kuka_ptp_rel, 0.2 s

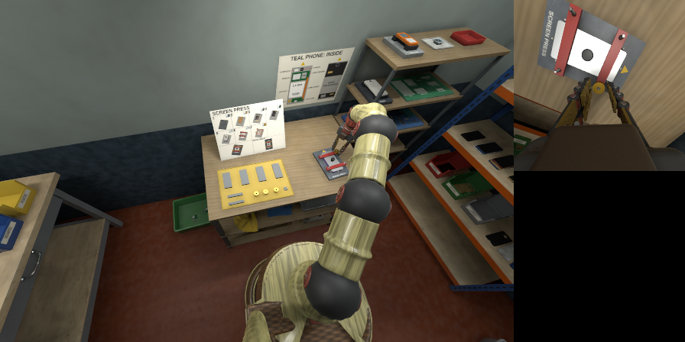R joints 29 59 16 51 0 54 -157, 714 -383 65, 0 0 -100, 79 61 0, 34. Torso joints 288. Base. Camera 50 178 967, 53 -6 -85, -11 -99 0

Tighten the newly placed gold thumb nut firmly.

PTP_REL {A1 0.03, A2 0.08, A3 -0.04, A4 -0.12, A5 0.12, A6 0.03, A7 -3.67}
